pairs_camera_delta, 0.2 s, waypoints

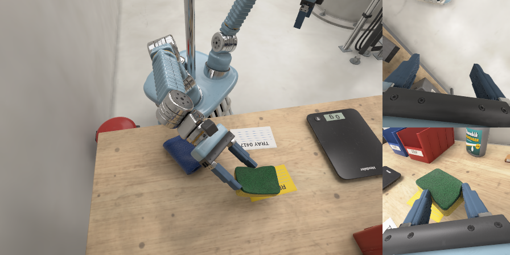R 121 109 513, 72 69 -7, -65 64 -41, 57. L 476 -463 935, 2 56 83, 60 -67 44, 94. Camera 1477, -3 -56 -83

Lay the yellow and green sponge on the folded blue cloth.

R: position x=-37 y=-38 z=+17 rotation rx=+0.8 ry=+5.4 rz=+7.8 grip=-1 | L: position x=+0 y=+0 z=+0
